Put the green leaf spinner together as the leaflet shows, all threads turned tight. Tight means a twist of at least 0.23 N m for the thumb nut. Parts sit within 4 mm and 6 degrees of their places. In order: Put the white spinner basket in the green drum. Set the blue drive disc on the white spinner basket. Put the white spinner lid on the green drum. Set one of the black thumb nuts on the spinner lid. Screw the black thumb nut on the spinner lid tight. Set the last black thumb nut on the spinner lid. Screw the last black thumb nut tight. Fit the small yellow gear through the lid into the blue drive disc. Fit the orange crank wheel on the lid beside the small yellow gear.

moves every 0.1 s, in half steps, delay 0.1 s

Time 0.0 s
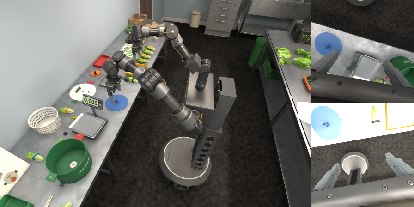C547 R466697563500600500521500598110e529637556 L439700455500600500479500402110e496641425

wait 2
L500502500503502499500
L497506501503506497500
L496510500506510496500
L493514501510514496500
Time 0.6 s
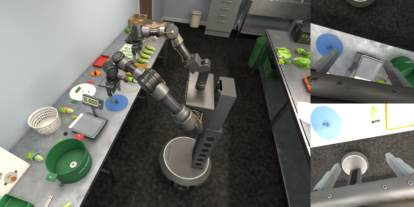C547 R466697563500600500521500598110e529637556 L439701455501600502476502403110e496641424

L492520503513520495500
L490522503516524493500
L490524504520526493500
L490526504525528493500
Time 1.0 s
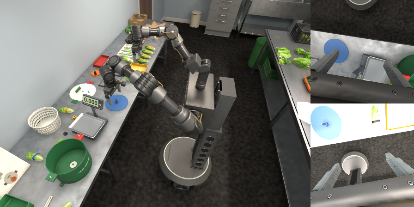C547 R466697563500600500521500598110e529637556 L437705456507599511462513408110e492644419

L488528504526532493500
L485528500530534495500
L485526500536536497500
L484526498541536500500
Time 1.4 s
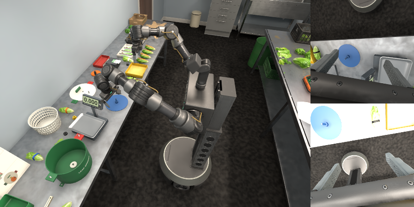C547 R466697563500600500521500598110e529637556 L434711457516594529443533425110e485649409

L481524494544536503500
L479522489547536506500
L477518482551536512500
L476514473553532517500e477572413
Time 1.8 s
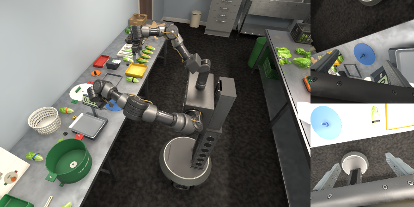C547 R466697563500600500521500598110e529637556 L430716455525581553425550457110e478660393

L474510463556528523500
L470506451557526530500
L469502438558520537500
L468500424558514543500
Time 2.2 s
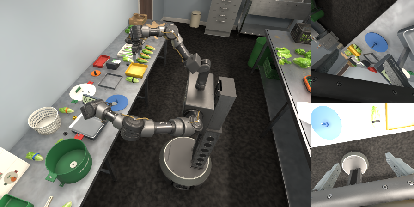C547 R466697563500600500521500598110e529637557 L424718446525559577410544496110e475675374

L469498407555508550500
L471494391551504555500
L474492373548496563500
L481488356543490569500
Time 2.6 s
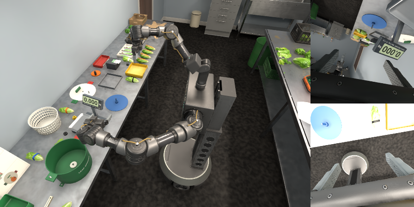C547 R466697563500600500521500598110e529637556 L417718426513532594401505512110e481691352

L493486342536484575500
L506480327526478580500
L519476316518472583500
L537470308508468585500
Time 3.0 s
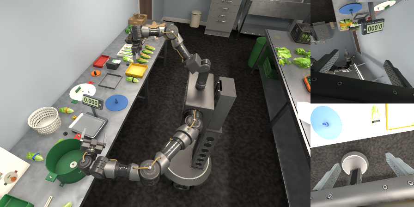C547 R466697563500600500521500598110e529637556 L416714391488509599414449494110e497705331

L556468309496468585500
L576464313486466583500
L594462322475466576500
L611462334467470564500
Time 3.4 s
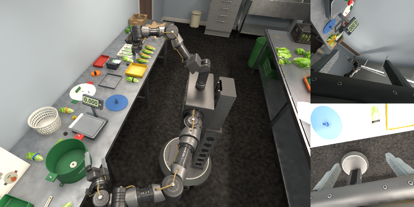C547 R466697563500600500521500598110e529637556 L429708350462498592463409483110e523709316

L622468344460472551500
L619484363458474528500
L603504384465478501500
L578522409476480475500
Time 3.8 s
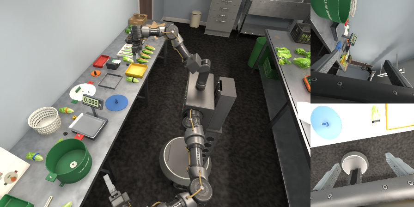C547 R466697563500600500521500598110e529637556 L454703318443509582493400506110e551702309

L554536427487478458500
L541544432493476448500
L537544435497474443500e502436516
L535538441499472444500e491442516
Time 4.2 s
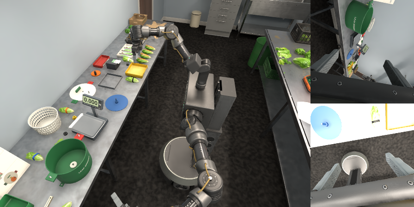C547 R466697563500600500521500598110e529637556 L466710301438535570462408512110e560687311

L535532445498470445500e481450516
L532524448495470448500e472452517
L532516453494470452500e471454518
L528508457493470454500
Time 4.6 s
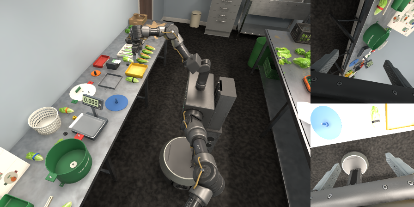C547 R466697563500600500521500598110e529637556 L473716290443561555428431502110e557676315

L525502460492472456500
L521498465491472459500
L515494467490472461500
L511492472488474465500e456470523
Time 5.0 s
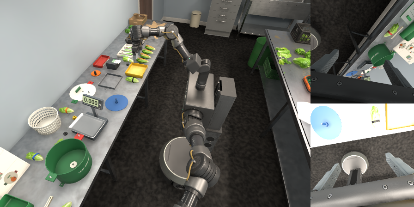C547 R466697563500600500521500598110e529637556 L478717281455580540411456488110e550666320

L507490477488476467500e455476521
L506488481487478469500e454476522
L502488484488478471500e456478523
L498490488487480473500e456484523
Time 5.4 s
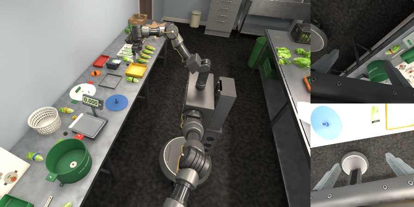C547 R466697563500600500521500598110e529637557 L480714276470592526406477474110e540660324

L495488491488482478500e459488522
L493490491487484479500e459490522
L492490493488484482500e462492519
L491492496490486483500
